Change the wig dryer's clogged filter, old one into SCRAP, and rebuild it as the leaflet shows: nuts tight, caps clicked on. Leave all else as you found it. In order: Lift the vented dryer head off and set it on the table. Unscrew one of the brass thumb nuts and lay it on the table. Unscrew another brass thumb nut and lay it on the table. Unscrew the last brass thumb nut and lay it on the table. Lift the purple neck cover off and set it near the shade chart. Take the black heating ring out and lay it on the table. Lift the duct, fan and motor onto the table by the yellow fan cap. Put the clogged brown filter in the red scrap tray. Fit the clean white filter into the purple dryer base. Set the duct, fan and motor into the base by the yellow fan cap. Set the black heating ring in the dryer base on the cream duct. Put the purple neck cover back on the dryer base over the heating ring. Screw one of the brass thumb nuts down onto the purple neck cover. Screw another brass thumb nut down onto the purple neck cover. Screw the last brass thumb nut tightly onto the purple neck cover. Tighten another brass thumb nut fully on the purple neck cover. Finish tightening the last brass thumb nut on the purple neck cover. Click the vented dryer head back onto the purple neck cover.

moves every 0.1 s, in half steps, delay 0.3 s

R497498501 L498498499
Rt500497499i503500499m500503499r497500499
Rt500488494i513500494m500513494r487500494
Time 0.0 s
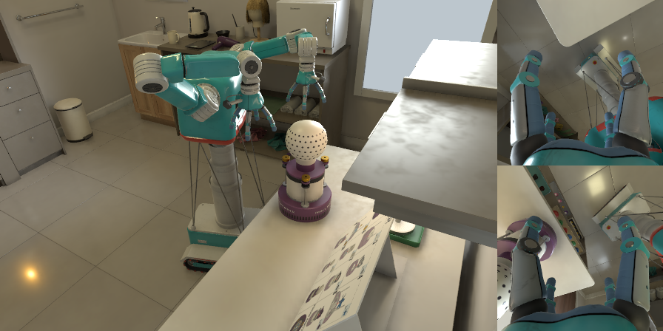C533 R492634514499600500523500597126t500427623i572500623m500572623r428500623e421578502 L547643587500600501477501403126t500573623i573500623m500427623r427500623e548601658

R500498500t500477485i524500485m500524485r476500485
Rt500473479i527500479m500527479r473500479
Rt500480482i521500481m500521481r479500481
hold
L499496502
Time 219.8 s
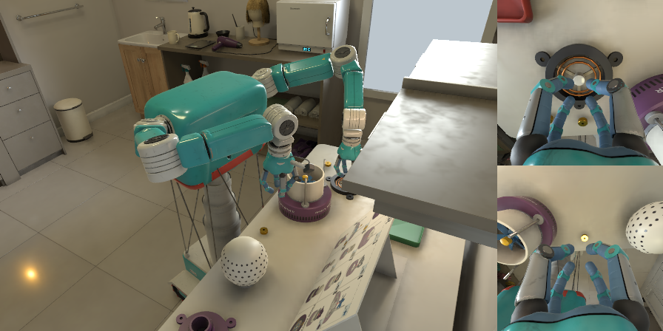C533 R505649441498600504401498485028t500479623i521500623m500521623r479500623e435601418 L574682508500600500514500401029t500521623i521500623m500479623r479500623e581602576

R430508401498500499500
R428508400496500499500
R427508398
R428516398
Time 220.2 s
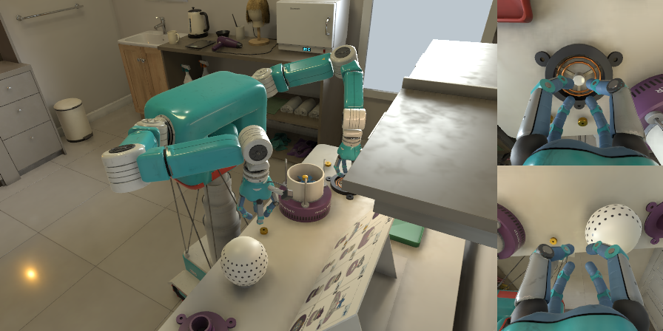C533 R490651419498600503401499486028t500479623i521500623m500521623r479500623e417604414 L574682508500600500514500401029t500521623i521500623m500479623r479500623e581602576

R433528404498500499500
R435544410
R439560415496500499500
R445568422
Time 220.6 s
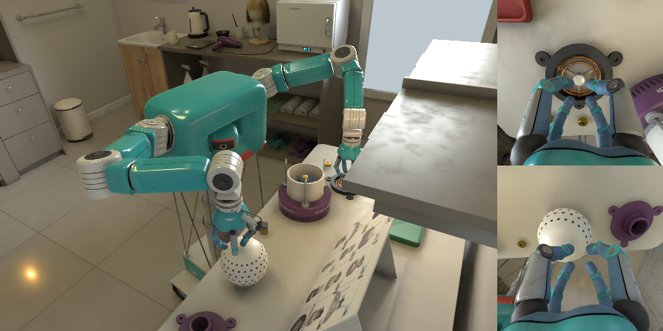C533 R475655396499600502401499486028t500479623i521500623m500521623r479500623e405607414 L574682508500600500514500401029t500521623i521500623m500479623r479500623e581602576

R449568428
R458554443
R471538460497502501500
R483520478e499500502
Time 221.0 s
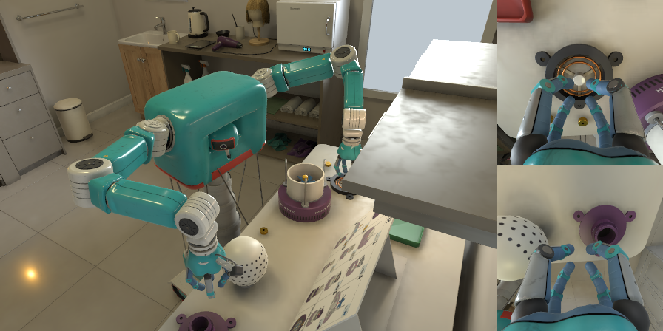C533 R463668378500600501401500486028t500479623i521500623m500521623r479500623e400613414 L574682508500600500514500401029t500521623i521500623m500479623r479500623e581602576

R492506493498500499500e500496500
hold
R497498501
hold
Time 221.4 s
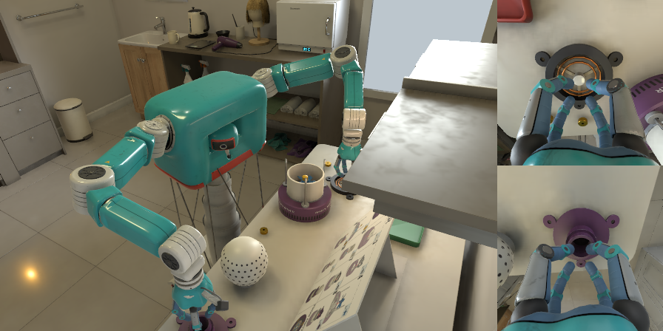C533 R457676370499600500401499487028t500479623i521500623m500521623r479500623e400614413 L574682508500600500514500401029t500521623i521500623m500479623r479500623e581602576

Rt500492500i508500500m500509500r492500500 L502506501
Rt500483500i517500500m500517500r483500500 L502522501500502500500
Rt500479500i521500500m500522500r479500500 L502532501
L502530501
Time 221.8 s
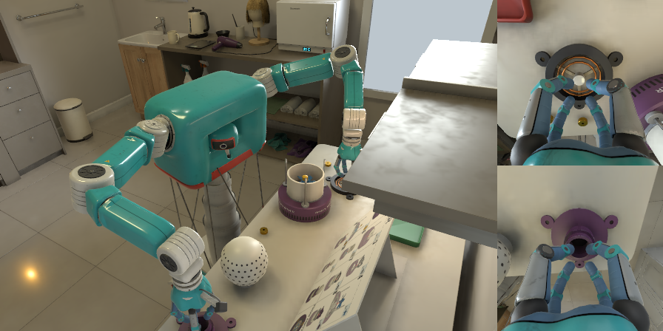C533 R457676370500600500401500486028t500479623i521500623m500521623r479500623e400614413 L574682508500600500514500401029t500521623i521500623m500479623r479500623e581602576

L500526500
R499496502m500504500 L499520502
Ri502500500r498500500 L499512502
hold
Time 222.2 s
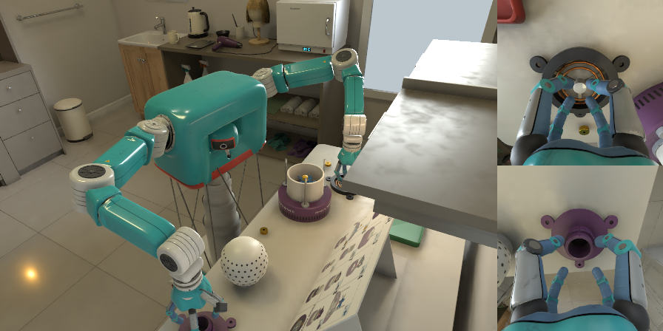C533 R457676370500600500401500486070t500458623i541500623m500541623r459500623e400614413 L575689508500600500513500401029t500521623i521500623m500479623r479500623e582606574

hold
hold
hold
R500498500 Li500500501
hold
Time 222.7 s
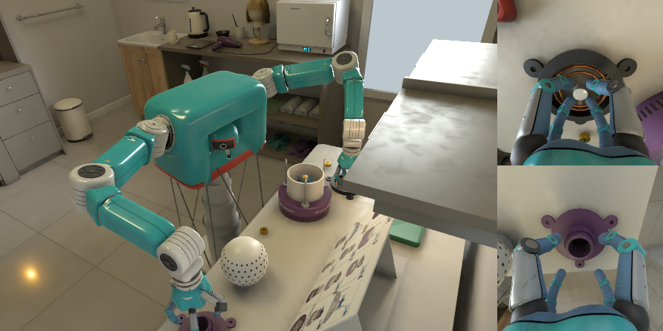C533 R457676370500600500401500486073t500457623i543500623m500544623r457500623e400614413 L575691508500600500513500401029t500521623i521500623m500479623r479500623e582607574

hold
R499498502
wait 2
L497500501t500496500i495500500m500505500r505500500
hold
Lt500496500i495500500m500505500r506500500
Lt500496500i495500500m500505500r506500500
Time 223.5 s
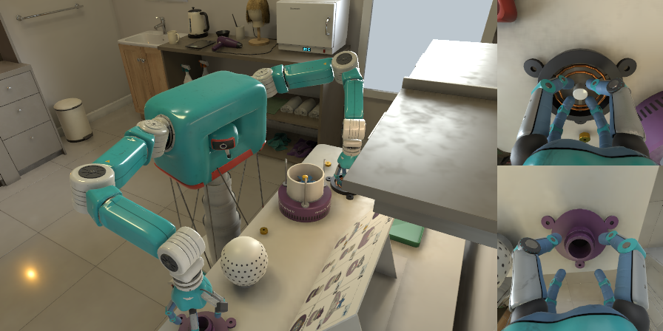C533 R457676370500600500401500486073t500457623i543500623m500544623r457500623e400615413 L575691508500600500513500401029t500521623i521500623m500479623r479500623e582607574

Lt500496500i495500500m500503500r501500499
Lt500499500i499500500m500502499r503500499
Lt500495497i491500496m500509495r511500495
Lt500490495i485500492m500517491r519500491
Lt500487493i481500489m500520489r522500488
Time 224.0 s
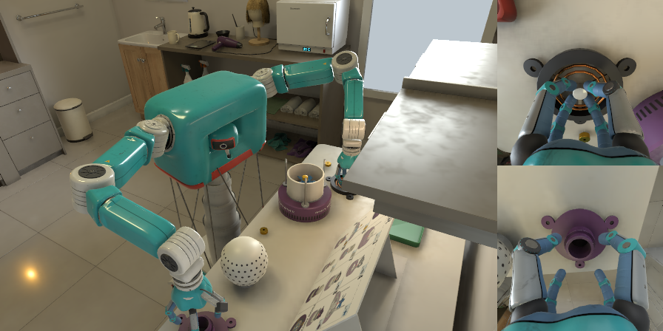C533 R457676370500600500401500486073t500457623i543500623m500544623r457500623e400615413 L575691508500600500513500401018t500516623i515500623m500484623r484500624e582607574

L499498502
L499482502
L497460501
L493430497
L489408496e488452508
L483394493e484448507
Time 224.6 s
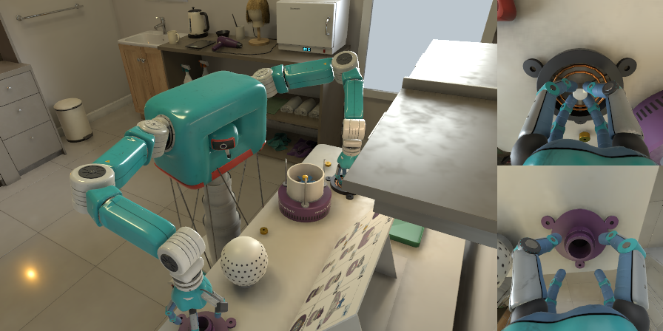C533 R458676370500600500401500486073t500457623i543500623m500544623r457500623e400615413 L575689508500600500513500401016t500515623i515500623m500485623r485500623e582605575

L478384491e481446505
L473384487e478448500
L467388485
L453408477
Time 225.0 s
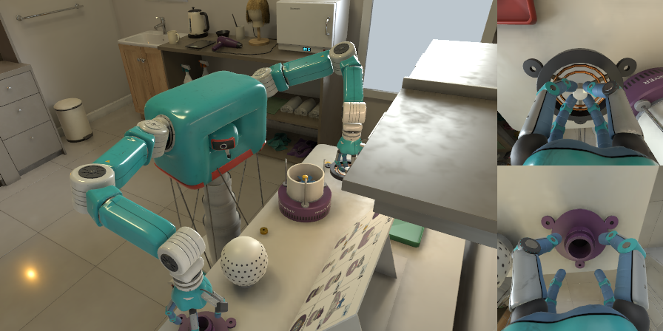C533 R457676370500600500401499486073t500457623i543500623m500544623r457500623e400615413 L572670506500600500514500401016t500515623i515500623m500485623r485500623e579594576

L435430468
L416452458
L401470452
L398478449e456478431
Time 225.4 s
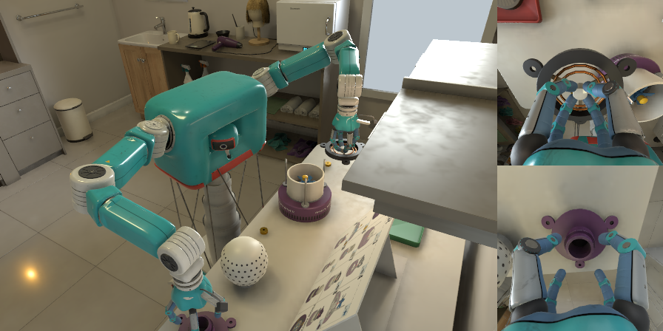C533 R457676370500600500401500486073t500457623i543500623m500544623r457500623e400615413 L564648502500600500514500401016t500515623i515500623m500485623r485500623e573586572

L401482450e453480434
L417486459499500502500e459486445
L435492468
L460506482
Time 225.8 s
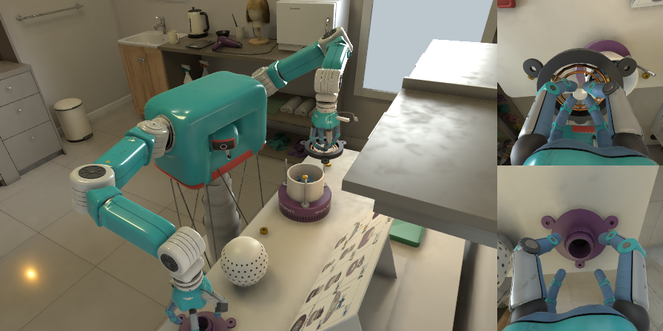C533 R458676370500600500401500486073t500457623i543500623m500544623r457500623e400615413 L543642491500600500514500401016t500515623i515500623m500485623r485500623e564581558

L480518492
L492514499
L497504501
hold
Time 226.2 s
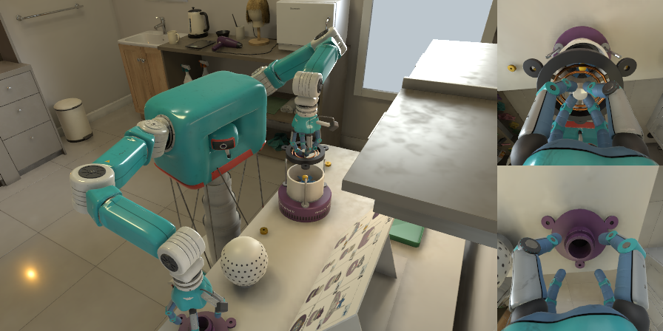C533 R457676370500600500401500486073t500457623i543500623m500544623r457500623e400615413 L531643485500600500514500401016t500515623i515500623m500485623r485500623e560581551

hold
hold
L500500500
L503502499
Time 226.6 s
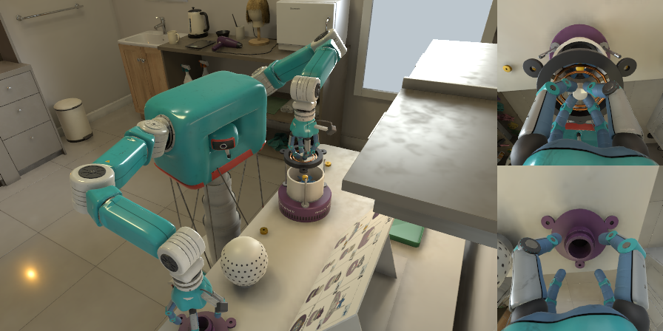C533 R457676370500600500401500486073t500457623i543500623m500544623r457500623e400615413 L531645485500600500514500401016t500515623i515500623m500485623r485500623e560581551

L503504497
L503504497
L503504499
L503504499
L503506499
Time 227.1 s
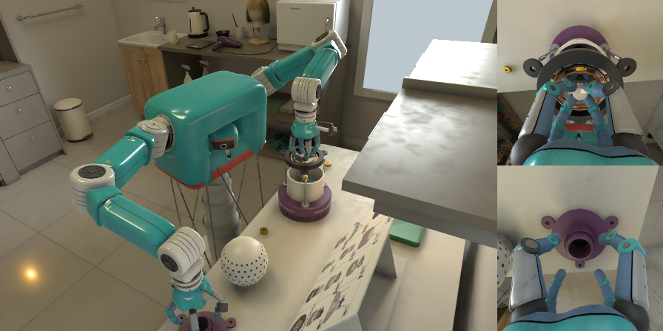C533 R457676370500600500401500486073t500457623i543500623m500544623r457500623e400615413 L532646484500600500514500401016t500515623i515500623m500485623r485500623e560582550

L501506498
L500506500
L499506502
L497506501
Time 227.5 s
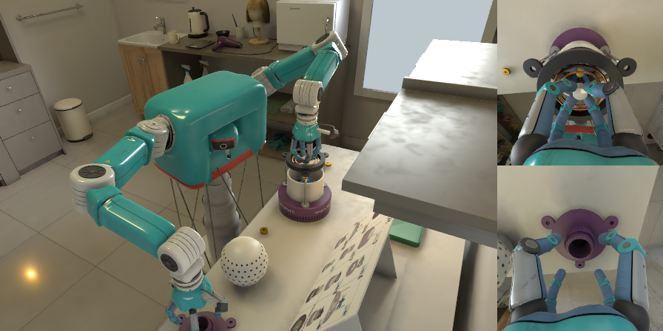C533 R457676370500600500401500486073t500457623i543500623m500544623r457500623e400615413 L533648483500600500514500401016t500515623i515500623m500485623r485500623e561583550

L497506501
L499508502
L499508502
L499508502
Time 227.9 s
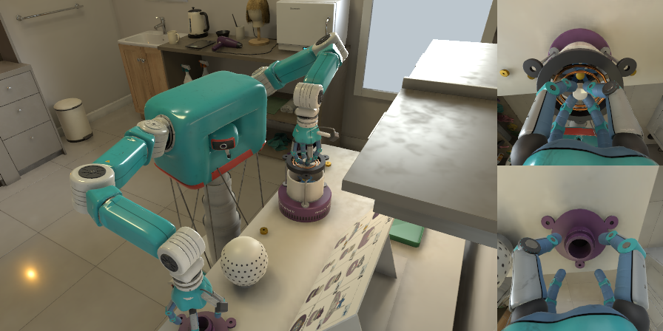C533 R457676370500600500401500486073t500457623i543500623m500544623r457500623e400615413 L532650483500600500514500401016t500515623i515500623m500485623r485500623e561584549

L497506501
L497506501
L499508502
L499508502
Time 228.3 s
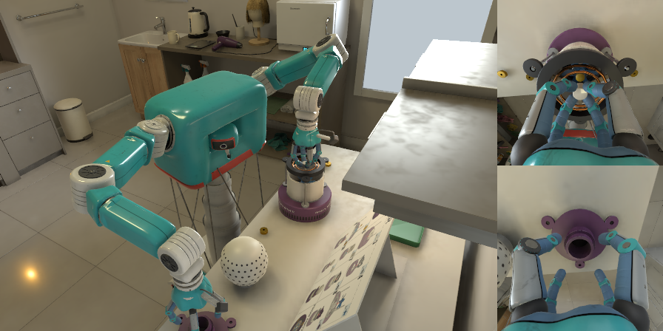C533 R457676370500600500401500486073t500457623i543500623m500544623r457500623e400615413 L533652483500600500514500401016t500515623i515500623m500485623r485500623e561585549

L499506502
L499506502
L499508502
L497508501
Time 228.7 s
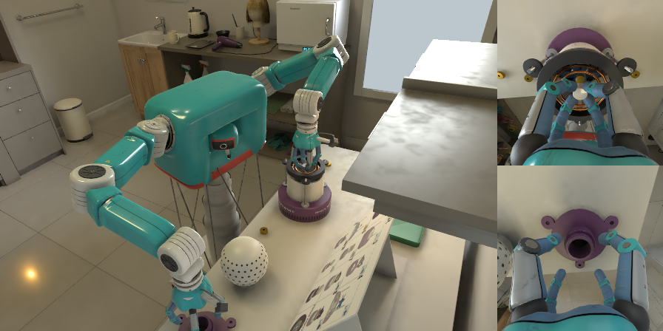C533 R457676370500600500401500486073t500457623i543500623m500544623r457500623e400615413 L532655483500600500514500401016t500515623i515500623m500485623r485500623e562586549

L498508499
L500506500
L499506502
L499496502
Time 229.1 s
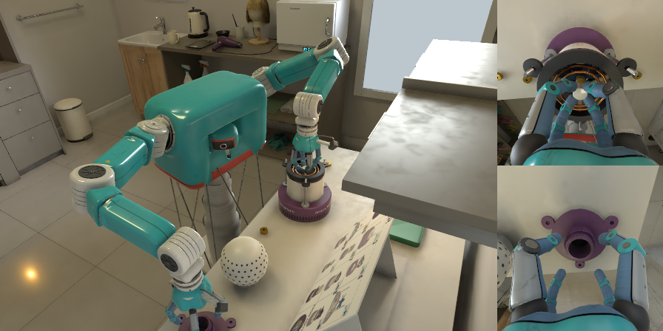C533 R457676370500600500401500486073t500457623i543500623m500544623r457500623e400615413 L532657483499600500514500401016t500515623i515500623m500485623r485500623e562587548

L499496502
hold
hold
hold
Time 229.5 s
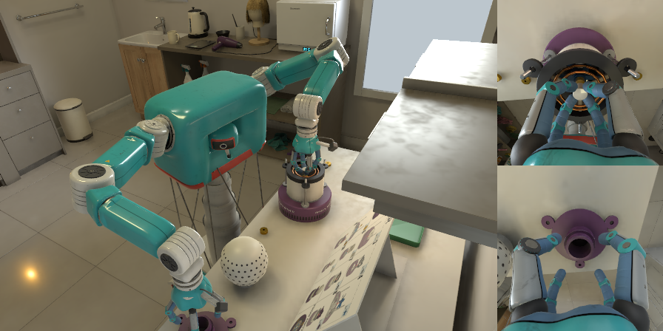C533 R457676370500600500401500486073t500457623i543500623m500544623r457500623e400615413 L533657483500600500514500401016t500515623i514500622m500485623r485500623e562587548

hold
R500518500 Lt500491495i487500493m499513493r515500492
R502538501 L499494502t500497498i496500498m500504498r505500498
R500544500 L499478502t500501500i501500500m500499500r499500500
R500540500 L499458504t500502500i502500500m500498500r498500500
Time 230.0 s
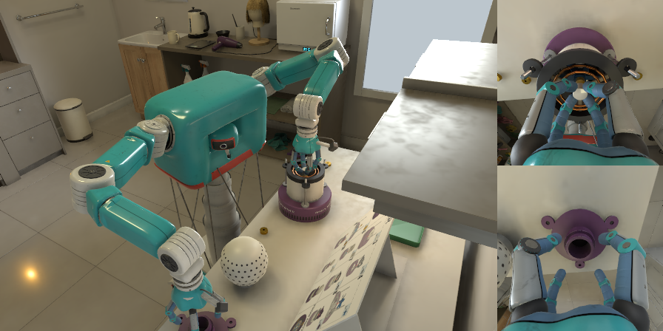C533 R458678370500600500401500486073t500457623i543500623m500544623r457500623e400615413 L533657483500600500514500401016t500515623i515500622m500485623r485500623e562587548

R499530502 L503448510500498500500t500503500i503500500m500497500r497500500
R499522502 L509450521500496500500t500504500i503500500m500497500r497500500
R499510502 L520466542500490500500t500503500i503500500m500497500r496500500
L532486565500486500500i503500500m500497500
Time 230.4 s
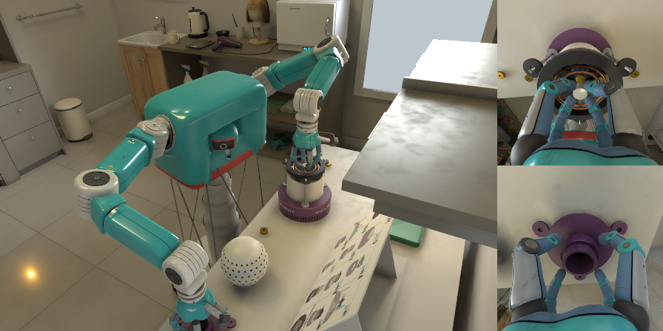C533 R458687370500600500401500486073t500457623i543500623m500544623r457500623e401619413 L533651484499600500514500401021t500517623i517500623m500483623r483500624e562584550

L544502584500482500500t500501500
L550514597500478500500
L552538598500478500500e537506592
L547560592500478500500r500500499e531514583
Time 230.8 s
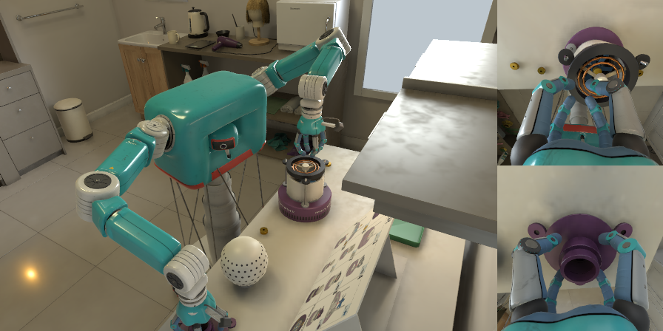C533 R458689370500600500401500486073t500457623i543500623m500544623r457500623e401620413 L540647497500600500524500403028t500520623i520500623m500480623r479500624e568581563

L542570583501480498500
L541576581503482499500
L542578579502482501500
L542576579500482500500
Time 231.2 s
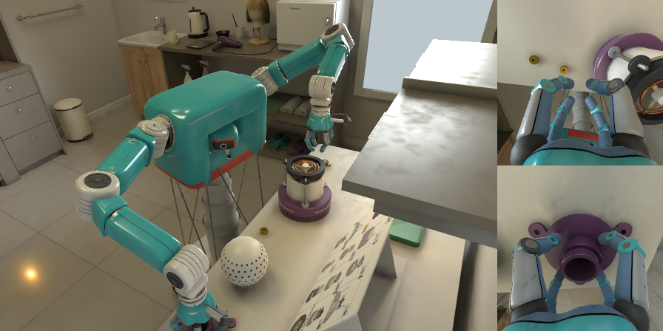C533 R458689370500600500401500486073t500457623i543500623m500544623r457500623e401620413 L550659517500600499539499408029t500521623i521500623m500479623r479500623e575584582

L539570576500484500500
L532562565500486500500
L524546548501488498500
L515530532501492498500
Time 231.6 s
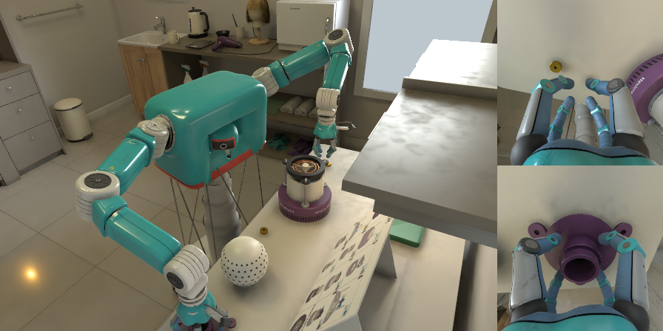C533 R458689370500600500401500486073t500457623i543500623m500544623r457500623e401620413 L559676534499600500551500414029t500521623i521500623m500479623r479500623e579593597

R498498499 L509514516
hold
hold
hold
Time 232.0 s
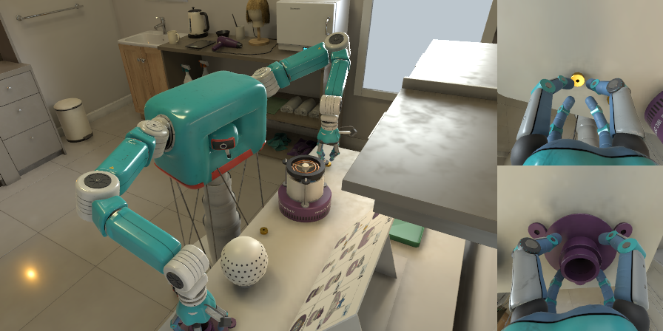C533 R458689370500600500401500486073t500457623i543500623m500544623r457500623e401620413 L563683541500600500556500417029t500521623i521500623m500479623r479500623e580597604

hold
Rt500504500i496500500m500496500r504500500
R499498502t500505500i495500500m500495500r505500500
Rt500505500i495500500m500495500r505500500
Rt500505500i495500500m500495500r505500500
R499496502t500505500i495500500m500495500r505500500
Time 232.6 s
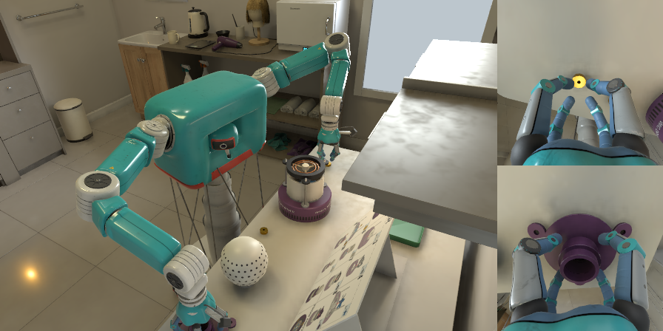C533 R458689370500600500401500486068t500459623i541500623m500541623r459500623e401620413 L563683541500600500556500417029t500521623i521500623m500479623r479500623e580597604

Rt500505500i495500500m500495500r505500500
Rt500505500i495500500m500495500r505500500
Rt500505500i495500500m500495500r505500500
Rt500502499i498500499m500498499r502500499
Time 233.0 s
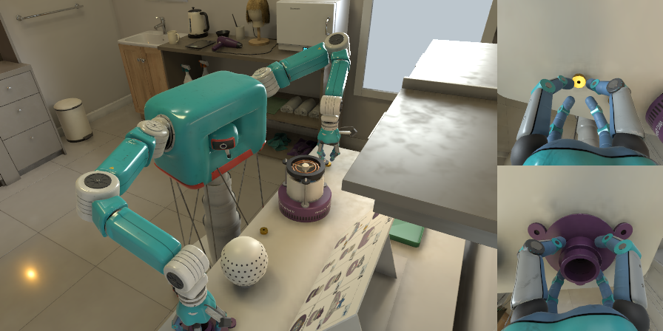C533 R458689370500600500401500486057t500465623i535500623m500536623r464500623e401620413 L563683541500600500556500417029t500521623i521500623m500479623r479500623e580597604

R499494502t500508498i489500497m500488497r512500497
R499476502t500515495i479500493m500479493r521500493
R502452505t500519493i474500490m500473490r527500490
R509426514t500518493m500474490r526500490
R516404526
R522390537
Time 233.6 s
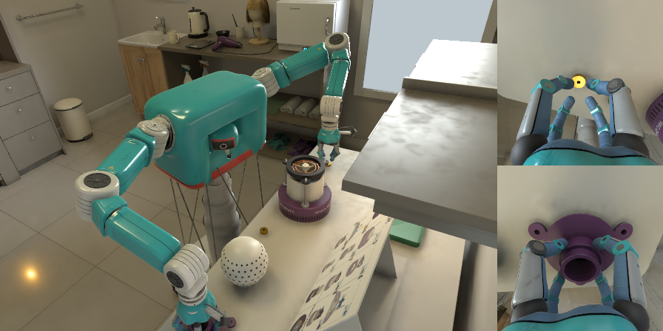C533 R458686370500600500401500486053t500468623i533500623m500534623r467500623e401618413 L563683541500600500556500417029t500521623i521500623m500479623r479500623e580597604

R527386545
R532396554
R537418560
R547446572
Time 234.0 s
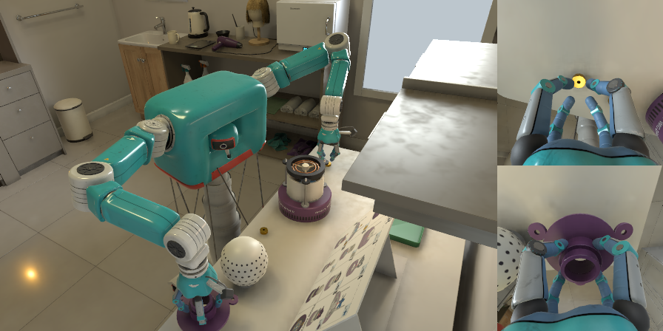C533 R462665376500600499401500486052t500468623i532500623m500534623r467500623e400610414 L563683541500600500556500417029t500521623i521500623m500479623r479500623e580597604

R557468585e525480501
R563478596 Le498494499
R567482602
R568482606
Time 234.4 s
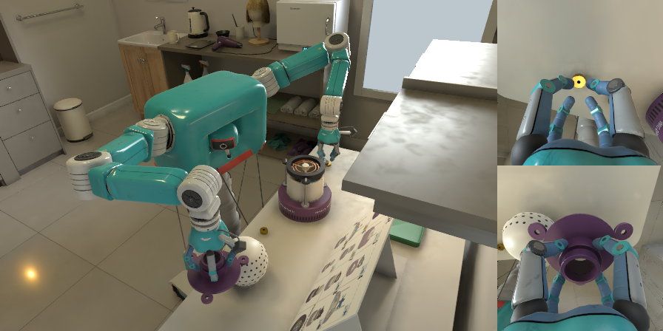C533 R471650390500600499401499486052t500468623i532500623m500534623r467500623e404604415 L563683541500600500556500417029t500521623i521500623m500479623r479500623e580597604

R568482606
R569482607
R569482607502498501500
R568482606e580480516
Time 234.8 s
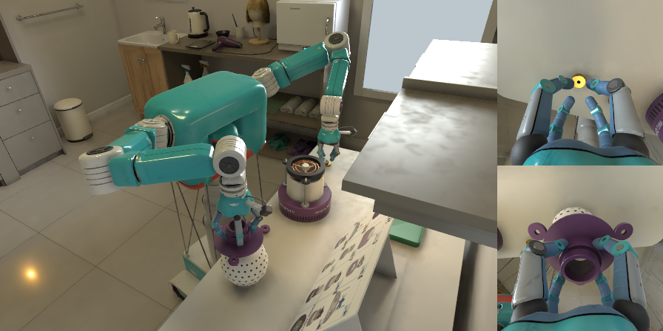C533 R485647412500600499401499486052t500468623i532500623m500534623r467500623e415602415 L563683541500600500556500417029t500521623i521500623m500479623r479500623e580596603

R569482607
R569480607
R568482606
R568482606
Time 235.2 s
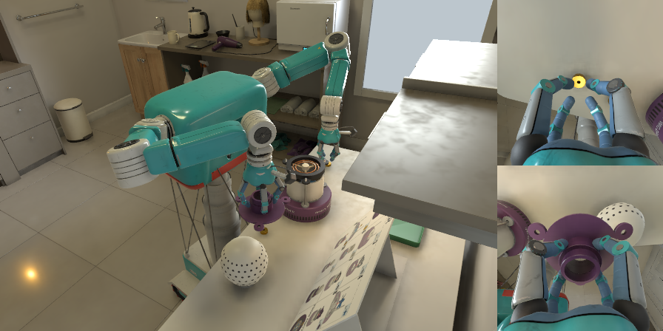C533 R500644436499600500401499486052t500468623i532500623m500534623r467500623e433598419 L563683541500600500556500417029t500521623i521500623m500479623r479500623e580596603

R568482606
R568482606
R564482605
R555486589
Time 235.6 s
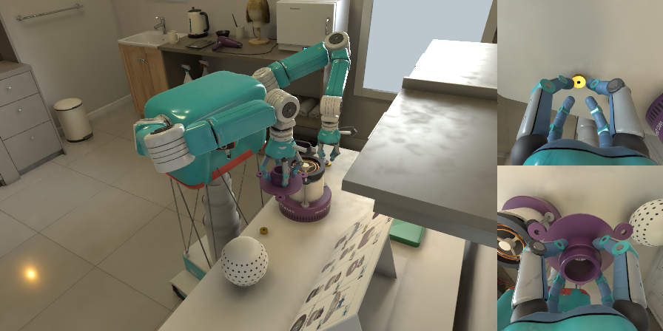C533 R515641459499600500401499486052t500468623i532500623m500534623r467500623e453595429 L563683541500600500556500417029t500521623i521500623m500479623r479500623e580596603

R543492571
R527506545
R515518523
R503514508
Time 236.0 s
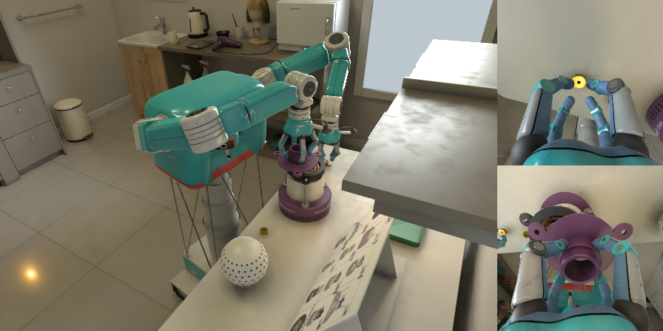C533 R528638479499600499401499486052t500468623i532500623m500534623r467500623e469593443 L563683541500600500556500417029t500521623i521500623m500479623r479500623e580596603

hold
hold
hold
hold
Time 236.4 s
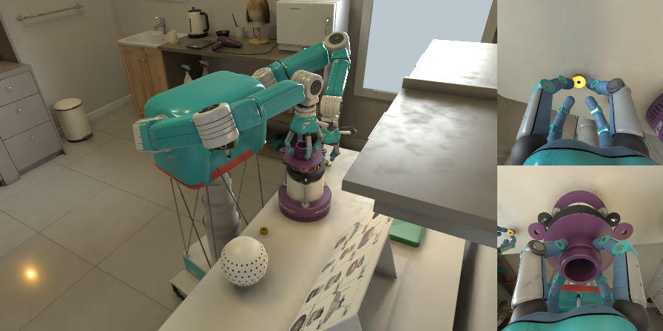C533 R531641484499600499401499486052t500468623i532500623m500534623r467500623e471595445 L563683541500600500556500417029t500521623i521500623m500479623r479500623e580596603

R500498500
R500502500
R502504501
R502506501
R503506499
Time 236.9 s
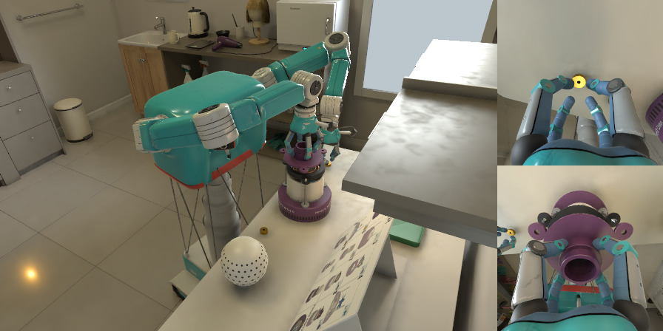C533 R531642484500600500401500486052t500468623i532500623m500534623r467500623e471595445 L563683541500600500556500417029t500521623i521500623m500479623r479500623e580596603

R503506499
R503506499
R502506501
R502506501
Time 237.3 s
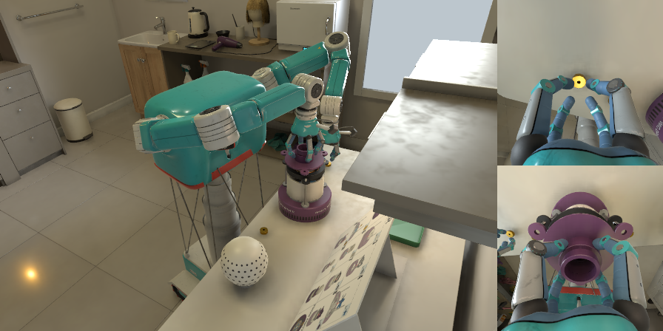C533 R532644483500600500401500486052t500468623i532500623m500534623r467500623e472596445 L563683541500600500556500417029t500521623i521500623m500479623r479500623e580596603

R500508500
R500508500
R500506500
R499506502
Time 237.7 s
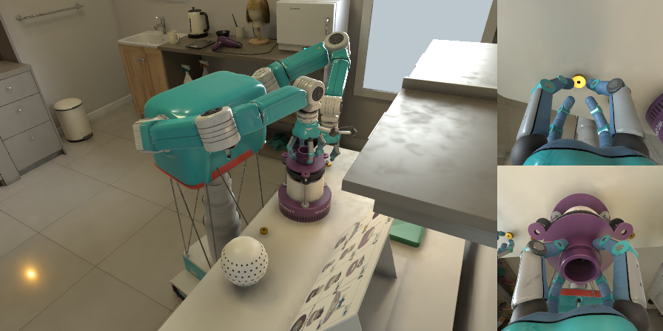C533 R533646483500600500401500486052t500468623i532500623m500534623r467500623e472597444 L563683541500600500556500417029t500521623i521500623m500479623r479500623e580596603

R497506501
R497506501
R499496502
R499490502i475501491r525501490
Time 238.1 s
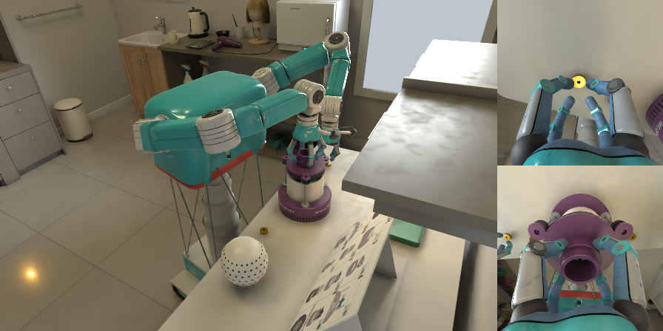C533 R533648483500600500401500486052t500468623i532500623m500534623r467500623e472598444 L563683541500600500556500417029t500521623i521500623m500479623r479500623e580596603

Ri475501491r525501490
Ri475501491r525501490
Ri475501490r525501490
Ri475501490r525501490
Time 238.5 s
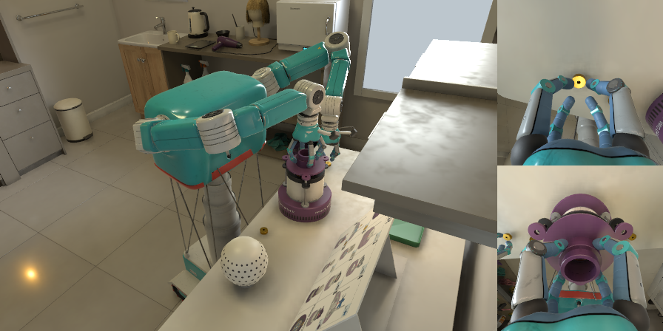C533 R533648483500600500401500486052t500468623i532500623m500534623r467500623e472598444 L563683541500600500556500417029t500521623i521500623m500479623r479500623e580596603

R497492501i475501490r525501490
R497486501i475501490r525501490
R499482502i475501490r525501490
R499482502i475501490r525501490
R497484501i475501490r525501490
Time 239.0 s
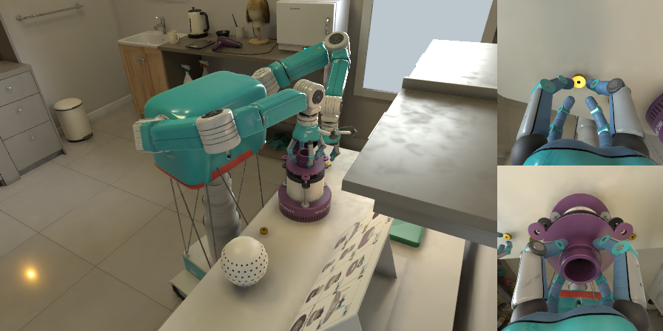C533 R533647483500600500401500486052t500468623i532500623m500534623r467500623e472598444 L563683541500600500556500417029t500521623i521500623m500479623r479500623e580596603

Ri475502490r525502490
Ri475502490r525502490
Ri475502490r525502490
Ri475502490r525502490
